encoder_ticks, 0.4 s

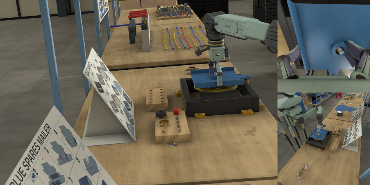R joints -59 107 77 125 68 90 -67, 599 -50 101, 0 -3 -100, 0 -100 3, 119. Torso joints 618. Base. Camera 856 1699 614, 4 -96 -29, -100 -1 -9
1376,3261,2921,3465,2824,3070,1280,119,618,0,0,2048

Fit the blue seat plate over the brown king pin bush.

1370,3252,2921,3468,2825,3063,1284,110,619,0,0,2048
